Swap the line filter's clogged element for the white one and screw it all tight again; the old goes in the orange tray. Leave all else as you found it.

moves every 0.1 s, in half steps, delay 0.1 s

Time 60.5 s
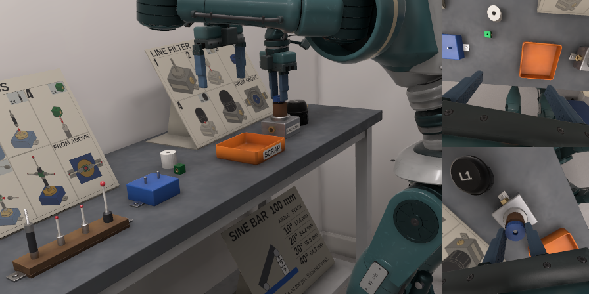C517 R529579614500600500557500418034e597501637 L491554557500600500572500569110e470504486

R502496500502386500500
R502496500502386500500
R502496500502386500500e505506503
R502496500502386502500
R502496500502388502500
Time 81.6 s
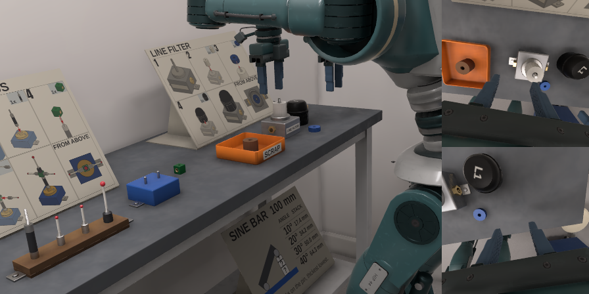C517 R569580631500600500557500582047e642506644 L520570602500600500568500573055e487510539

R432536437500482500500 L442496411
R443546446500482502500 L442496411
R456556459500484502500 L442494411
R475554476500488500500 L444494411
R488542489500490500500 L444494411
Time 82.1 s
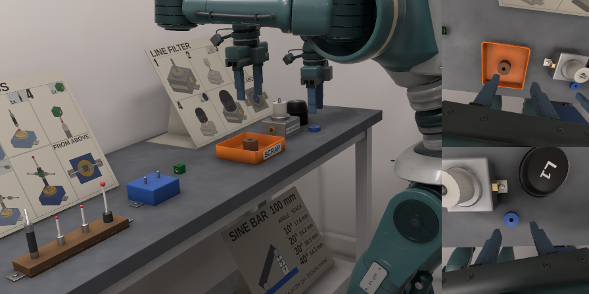C517 R554593617501600500543499590050e618512645 L504568576500600501568499573055e472508509

R497524497 L445494416
R502512500 L450494423
R502502500 L459496437
L471498456
L483498476
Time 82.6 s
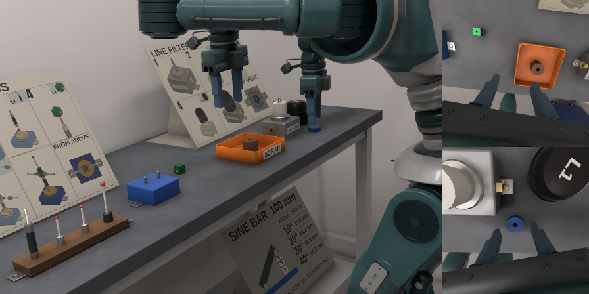C517 R553597617500600500541500591050e617513644 L492567558500600501568499573055e470509487

L494498490
hold
hold
hold
R500512500
R498526500
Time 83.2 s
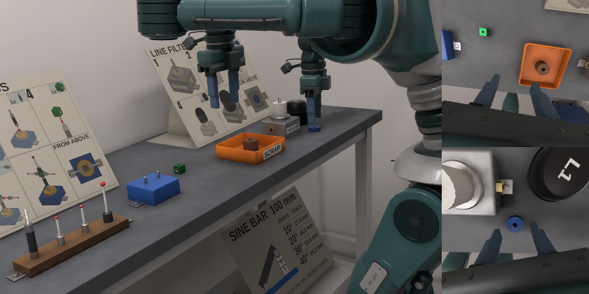C517 R553597617500600500541500591050e616514644 L491567557500600500568500573055e470509486

R498532500
R500528500
R500518500
R500510500
hold
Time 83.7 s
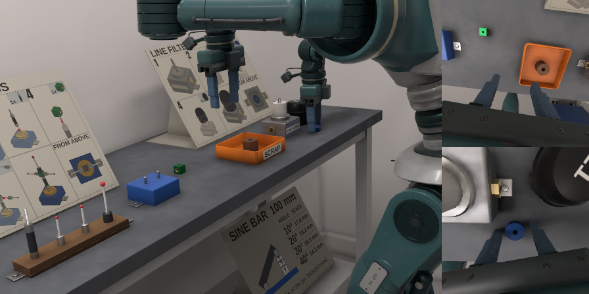C517 R553603617500600500541500591050e615517644 L491567557500600500568500573055e470509486

hold
hold
R500500500500500502469
hold
hold
hold
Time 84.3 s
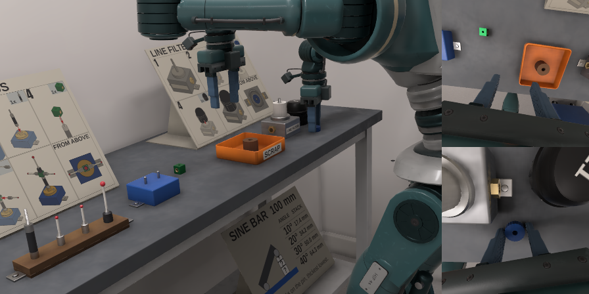C517 R553603617500600500541500591034e616517644 L491567557500600500568500573055e470509486

hold
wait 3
R500482500
R500458500
R500432500e508458500
R500412500 Le500490498
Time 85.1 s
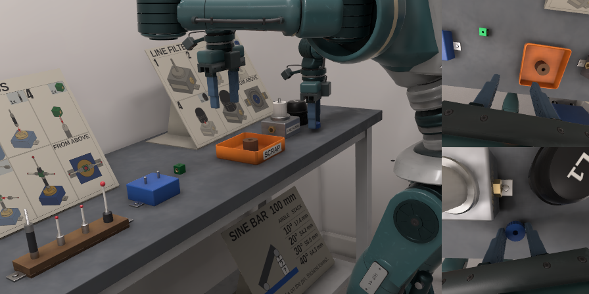C517 R553598617499600500541500591034e617513644 L491567557500600500568500573055e470509486

R496400499
R486400499
R456424494
R424448491
R410478488
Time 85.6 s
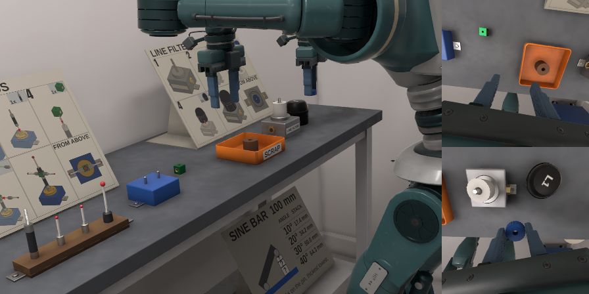C517 R547574616499600500541500591034e612502642 L492567557500600500568500573055e470507486

R412496488
R434504491500498500500
R458504496
R480504499
hold
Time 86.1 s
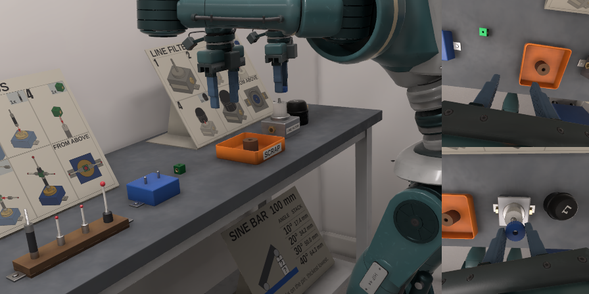C517 R530573614501600500540500592034e599503638 L491567557500600500568500573055e470507486

R500500500
R500500500
R500502500
R500512500
R500522500
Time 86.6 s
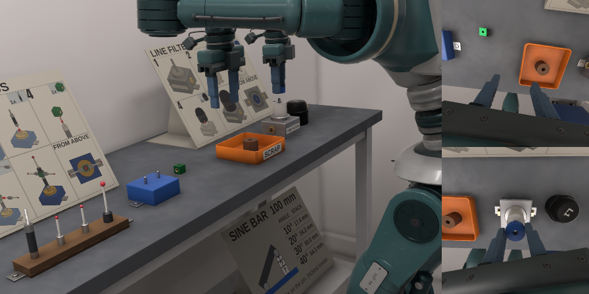C517 R529574614500600500540500592034e598503638 L491567557500600500568500573055e470507486

R500522500
R500518500
R500514500
R500512500
R500508500
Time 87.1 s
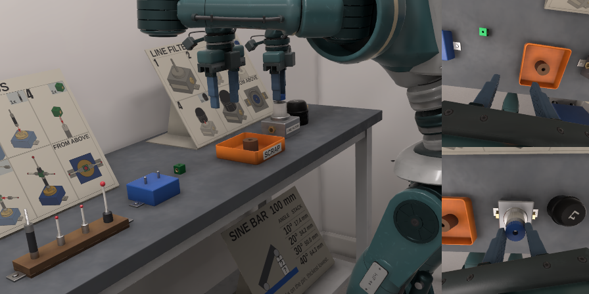C517 R529579614500600500540500592034e598506638 L491567557500600500568500573055e470507486

hold
hold
R500500500500528500500
R500500500498556500500
R500500500498584500500
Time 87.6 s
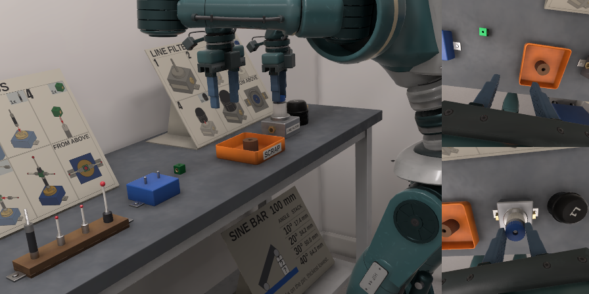C517 R529579614500600500552500585034e598506638 L491567557500600500568500573055e470507486

R500502500498602500500e497490497
R500502500498612500500
R500502500498614500500
R500502500498612500500
R500502500498614500500
